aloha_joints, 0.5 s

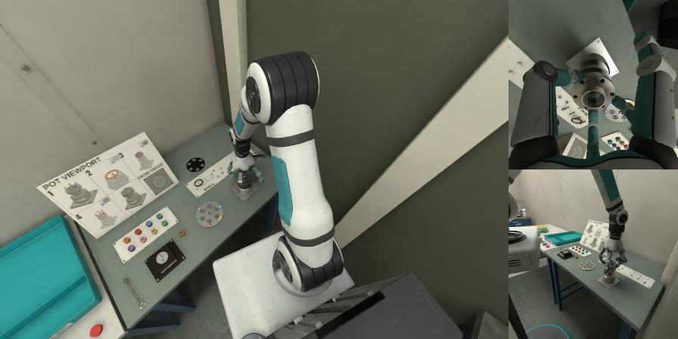R joints 2 29 118 0 33 -114, 519 -13 131, 0 0 -100, -38 93 0, 64, tips 0 -40 143, 90 -30 145, 24 33 143, -24 32 143, -100 -32 140. Torso joints 807. Camera 11 157 885, 55 -24 -80, -40 -92 0
[0.032, 0.512, 2.059, 0.005, 0.574, -1.992, 0.40, 0.000, -0.040, 0.143, 0.090, -0.030, 0.145, 0.024, 0.033, 0.143, -0.024, 0.032, 0.143, -0.100, -0.032, 0.140, 0.807]

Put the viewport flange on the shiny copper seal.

[0.032, 0.541, 2.055, 0.005, 0.547, -1.991, 0.31, 0.000, -0.019, 0.134, 0.089, -0.029, 0.146, 0.013, 0.018, 0.138, -0.013, 0.019, 0.138, -0.100, -0.032, 0.140, 0.807]
